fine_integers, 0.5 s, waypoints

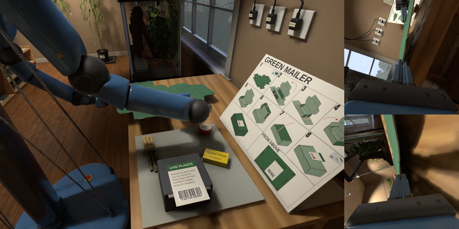R 522 -181 832, 16 91 -38, -11 -36 -93, 2. L 362 95 783, 84 -54 4, -6 -17 -98, 3. Base. Camera 180 -774 1239, 40 72 -56, 86 -50 -3
52223,-18110,83201,-19443,2165,-879,196,36171,9539,78266,-10158,15404,-17671,257,0,0,0

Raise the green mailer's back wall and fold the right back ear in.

50917,-17303,85289,-20235,-2942,-6106,0,36147,9520,78264,-10133,15426,-17680,0,2,6,0
